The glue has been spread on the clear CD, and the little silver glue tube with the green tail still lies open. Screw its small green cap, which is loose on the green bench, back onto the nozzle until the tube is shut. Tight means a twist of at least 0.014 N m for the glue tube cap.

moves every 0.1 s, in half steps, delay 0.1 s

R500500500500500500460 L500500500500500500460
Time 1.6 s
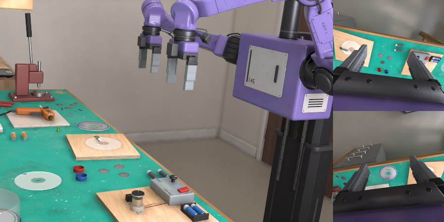C514 R489573678500600500547500411094e524542750 L515566581500600500546500411094e595487571

R494504497498498500460 L499502496500498500460
R483510490496496502460 L501508492500494500460
R459522477493492505467 L502518482500486500475
R433536464491486507500 L502528471500478500500
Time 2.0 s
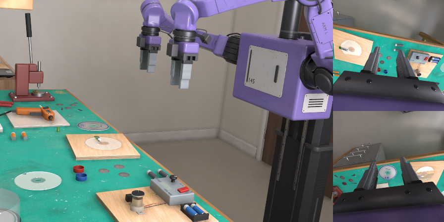C514 R488574677499600499548499412038e524542750 L515567581500600500548500412029e595487571

R409548451487480510500 L503540457500468500500
R394558443483476512500 L503552443500458500500
R387562440482476514500 L504560435500452500500
R383562439480476517500 L505564431500448500500
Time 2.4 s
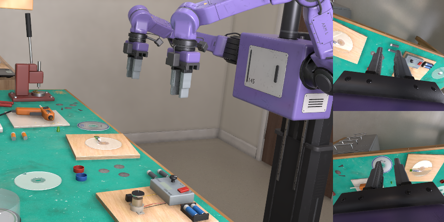C514 R473582669495600492557496418028e519543746 L516574574500600500563500422029e594488570

R383562439482476518500 L505564429500446500500
R381562439482476520500 L505566429500444500500
R383562439482474520500 L505566427498444500500
R381562439482474520500 L505568427498446500500
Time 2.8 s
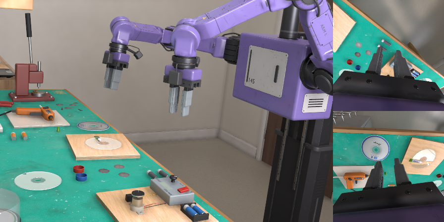C514 R455592660488598481568494427028e513545737 L516584562500600500584500445029e591491569

R381562439482476520500e467540430 L505564429498448500500
R381562439483476522500 L504560435500450500500
R387562440485478522500 L504554441500454500500
R392560441485478522500 L503548447500460500500
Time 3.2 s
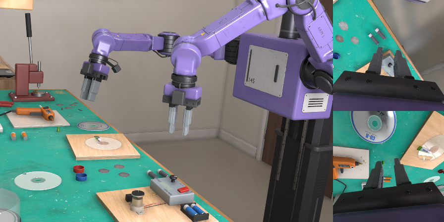C514 R435602650482594470578495438028e507551726 L517595551500600500596500472029e586495567

R409556449488484520500 L504540455498468502500
R428554457492488515500 L504532465498474502500
R453548468 L503524473500480500500
R473536477497496506500 L502518482500486500500e494514489
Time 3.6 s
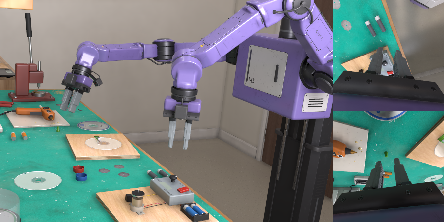C514 R421611642477590463584499446028e503556712 L517602544500600500600500491029e583498565

R486524488 L500510488500492500500e499510490
hold
hold
hold
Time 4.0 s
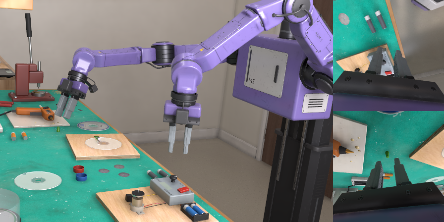C514 R418615640476589462585500447028e502559706 L517603542500600500600500495029e583500563

R497512494
R493526489
R488540483
R486544484
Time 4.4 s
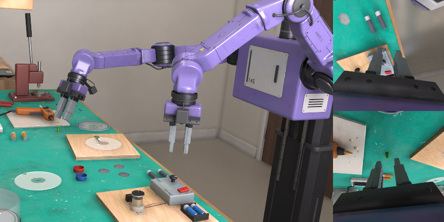C514 R418618639476589462585500447028e502560705 L517603542500600500600500495029e583500563

R488542483
R490534485
R494524489
R495516493
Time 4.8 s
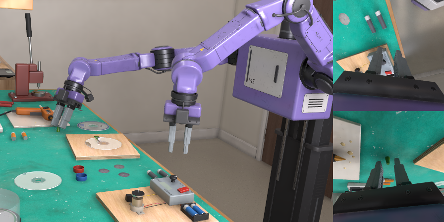C514 R416624636476589462585500447028e502563697 L517603542500600500600500495029e583500563

hold
hold
hold
hold
R500500500500500500496
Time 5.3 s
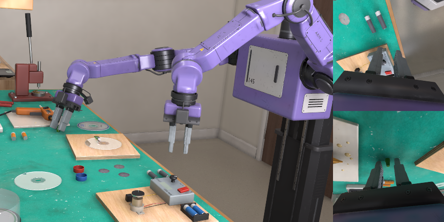C514 R415626636476589462585500447028e503563694 L517603542500600500600500495029e583500563

hold
R500500500500500500496
hold
R502500500500500500496
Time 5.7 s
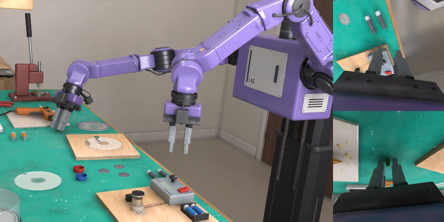C514 R415626636476589462585500447020e503563694 L517603542500600500600500495029e583500563

hold
R500500500500500500496
hold
R500498500500500500497
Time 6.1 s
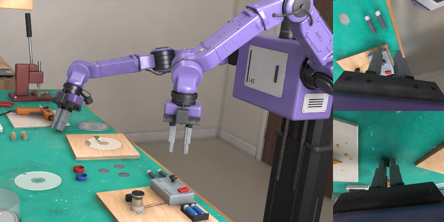C514 R415626636476589462585500447012e503563694 L517603542500600500600500495029e583500563

hold
R500500500500500500497
R500500500
R502492500
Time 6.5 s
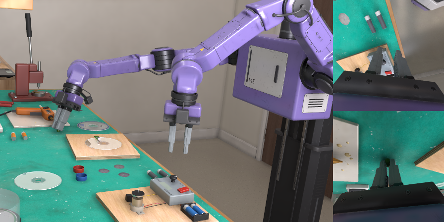C514 R415626636476589462585500447009e503563694 L517603542500600500600500495029e583500563

R506476501
R518454498500498500500
R539430487500496500500
R564430465500490500500
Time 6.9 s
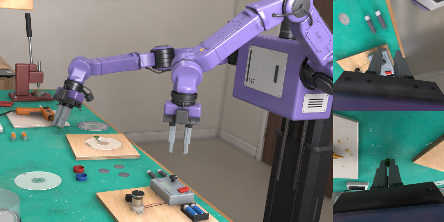C514 R417622635476589462585500447009e502562697 L517603542500600500600500495029e583500563

R587448438502484500500
R606474416502478498500
R612490401502474498500
R616498396502472498500
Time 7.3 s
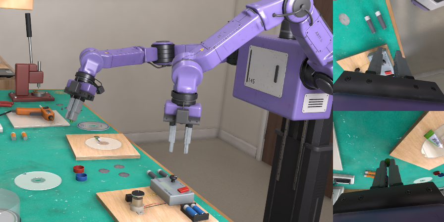C514 R430613626479589460589501455009e502558705 L517603542500600500600500495029e583500563

R618500396502472498500
R618500396500474498500
R616500396500474498500
R614500398500474498500
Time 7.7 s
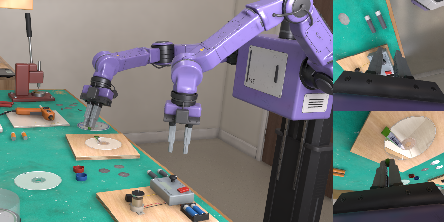C514 R449613608486590458595500468009e502558703 L517603542500600500600500495029e583500563

R610500401500474500500
R605500408498476500500
R598500413498478500500
R590500420498480500500
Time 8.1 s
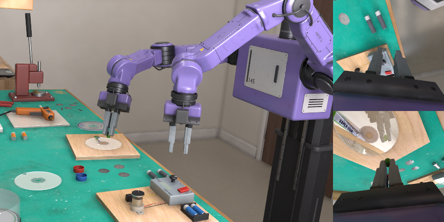C514 R466613592492590456598500482009e502559695 L517603542500600500600500495029e583500563

R583502425498480500500
R572510434498484500500
R562524446498486500500
R543538462500490500500
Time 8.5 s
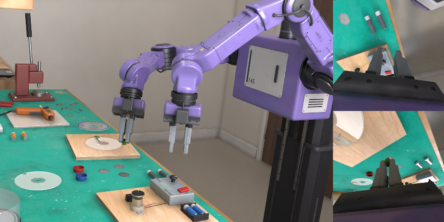C514 R479614580496589455600500492009e503559687 L517603542500600500600500495029e583500563

R525548479
R511548491
R504544498
R502534500
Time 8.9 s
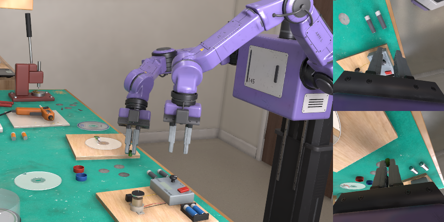C514 R484622576498589455600500496009e504563682 L517603542500600500600500495029e583500563

R502526500
R500514500
R500508500
hold
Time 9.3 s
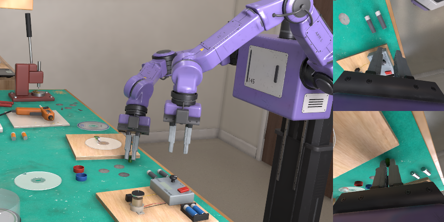C514 R484626576498589455600500496009e505565682 L517603542500600500600500495029e583500563

hold
hold
R500500500500500500519
hold
hold
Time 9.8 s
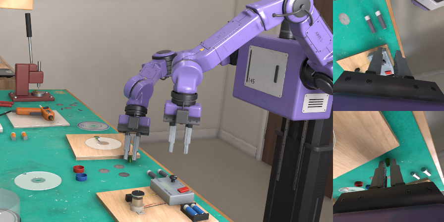C514 R484626576498589455600500496028e505565682 L517603542500600500600500495029e583500563

hold
R500490500
R500476500
R495448507502498500500
R486420520506496501500
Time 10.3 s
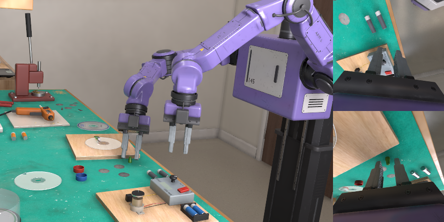C514 R484624576498589455600500496028e505565682 L517603542500600500600500495029e583500563

R466414547515488504500 L497500506
R440432580525480507500 L488502516
R419458607533472508500 L468506534
R405474623539468507500 L447510555
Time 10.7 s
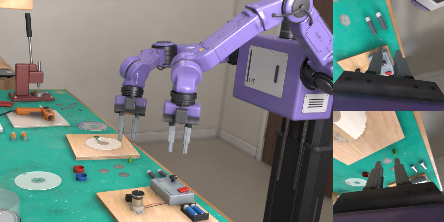C514 R478612584498593463600503503028e503557685 L516603543500600500600500496029e582500563

R403480626541466505500 L427514576
R405484625541468503500 L415518592
R418492612536470501500 L410520600
R433506591530476500500 L406520603
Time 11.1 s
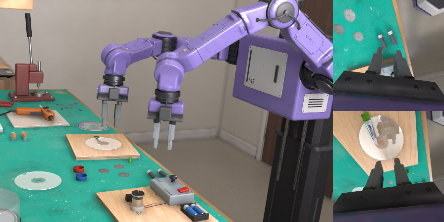C514 R463609604501599483598503522028e502548687 L505606555500600500600500496029e575505569

R454520564522482501500 L408520603e447572539
R474530536 L412522596e452582522
R488526514 L424528582e459584511
R496518502 L443534560e465578509
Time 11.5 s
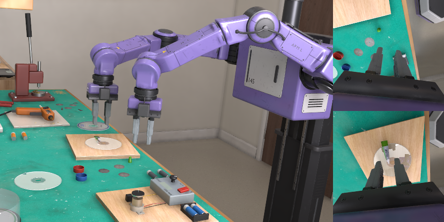C514 R455612615502600495595500531028e502546686 L490609572501600500600499495029e567516576

R500508500 L462538537e476562505
L482536518e484544498
L493526507e493526493
L498516500
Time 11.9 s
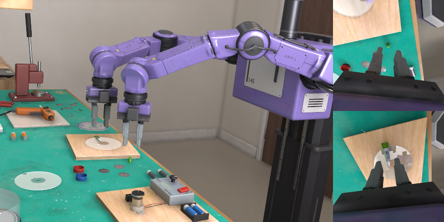C514 R455613615501600496595500531028e502547686 L484615578501600500600499495029e562528577

hold
hold
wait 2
R500512498 L500512500
R498526498 L500526500
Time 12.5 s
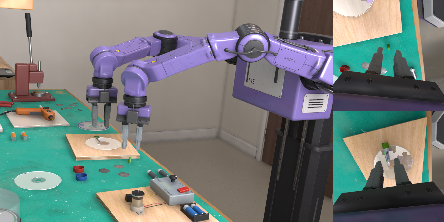C514 R455613615501600496595500531028e502547686 L484617578500600500600500495029e562530577

R498542496 L500542502
R498548496 L500548502
R499546496 L500544502
R500538498 L500536500
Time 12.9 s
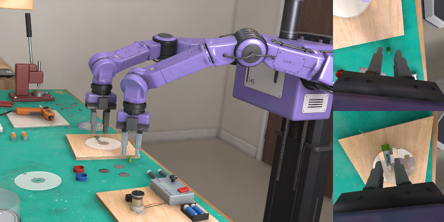C514 R455620614502600496595500531028e502550684 L484623578500600500600500495029e561533577

R502526500 L500526500
R502518500 L502520500
hold
L500504500
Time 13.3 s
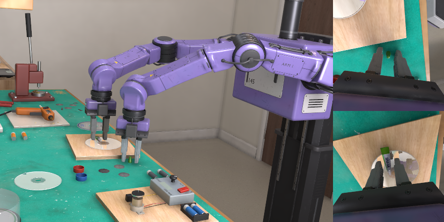C514 R455624614501600496595500531028e503553683 L484627578500600500600500495029e560537577

hold
hold
R500500500500500500496 L500500500500498500496
hold
R500500500500500500496 L500500500500500500496
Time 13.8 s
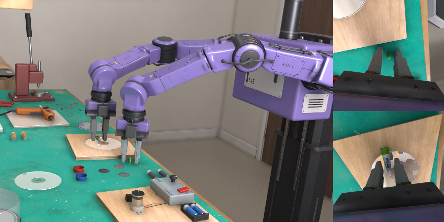C514 R455624614501600496595500531024e503553683 L484628578500600500600500496024e560537577

hold
R500500500500500500496 L500500500500500500496
hold
R500500500500500500496 L500500500500500500496
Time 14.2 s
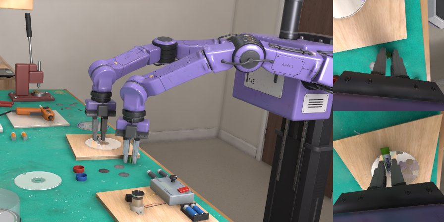C514 R455625614501600496595500531016e503553683 L484628578500600500600500496016e560537577

hold
R502500500500500500496 L500498500500500500497
hold
R500498500500500500496 L500498500500500500497
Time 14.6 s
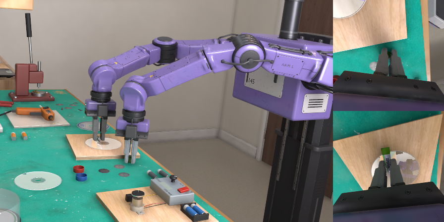C514 R455625614501600496595500531014e503553683 L484628578500600500600500496010e560537577

hold
hold
R500494500 L502490500
R500488500 L500478500500498500500
R502476500 L499458504504490503500
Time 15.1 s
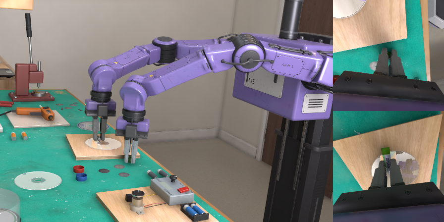C514 R455624614501600496595500531014e503553683 L484627578500600500600500496009e560537577

R504466499498500500500 L495440509511478505500
R509456493486500500500 L490432515523456507500
R518450486470500500500 L484428520534436510500
R529446474452500500500 L481430527543420508500
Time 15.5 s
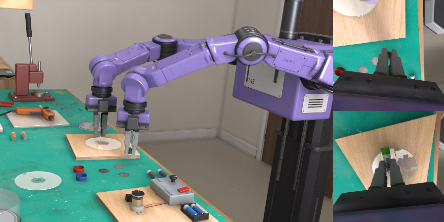C514 R455620614501600494595501531014e502551685 L483619579498600505600502506009e561531576

R536446469440498502500 L480430531549414506500
R538448467434498501500e505540614 L478430531553414501500
R538450469434500501500 L478430529556414497500
R535454471439500500500 L478430529559418490500
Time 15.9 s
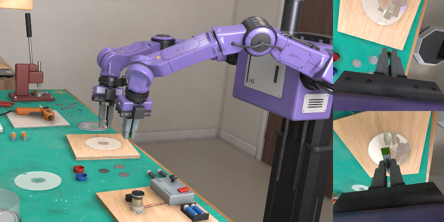C514 R460611609500594466595511530014e501553701 L480608584487596526586498550009e565523571

R531458474446500501500 L478432529563420486500
R525466479456500502500 L479434527560428484500
R520472483464500501500 L481440525558434482500
R515480488474500499500 L481450525552446481500
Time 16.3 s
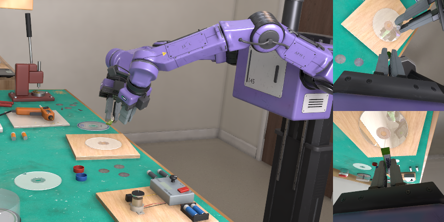C514 R465604605499579438595521525014e504559714 L476597589475584548555471579009e568520565

R511486493482500500500 L481462527546456482500
L482488531532470486500
R504498498494500501500 L482508531519482491500
L486520528
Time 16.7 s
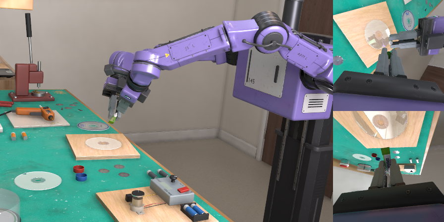C514 R468602603499571429594524522014e505562718 L473590593468573561528446579009e569521562

L488518520
hold
L499506504500500502500
hold
